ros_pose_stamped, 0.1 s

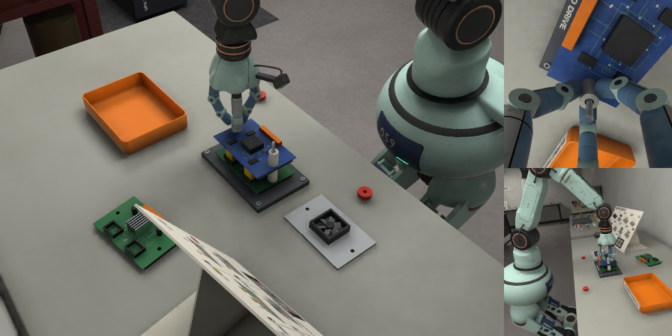R 405 -74 87, 0 0 -100, 99 13 0, 14, tips 0 -14 147, 14 8 147, -12 7 147. Base. Camera 751 629 732, -34 -63 -70, -88 48 0
pose: {position: {x: 0.4054, y: -0.0737, z: 0.0874}, orientation: {x: 0.660, y: 0.752, z: 0.001, w: 0.002}}
gripper: {position: 0.0138}
thumb: {thumb_x: 0.0000, thumb_y: -0.0145, thumb_z: 0.1467}
index: {index_x: 0.0142, index_y: 0.0081, index_z: 0.1468}
middle: {middle_x: -0.0120, middle_y: 0.0069, middle_z: 0.1468}
base: {forward: 0.0000, left: 0.0000, turn_left: 0.000}

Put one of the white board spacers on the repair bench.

pose: {position: {x: 0.4044, y: -0.0737, z: 0.0974}, orientation: {x: 0.660, y: 0.752, z: 0.000, w: 0.002}}
gripper: {position: 0.0003}
thumb: {thumb_x: 0.0000, thumb_y: -0.0080, thumb_z: 0.1437}
index: {index_x: 0.0052, index_y: 0.0026, index_z: 0.1423}
middle: {middle_x: -0.0048, middle_y: 0.0029, middle_z: 0.1427}
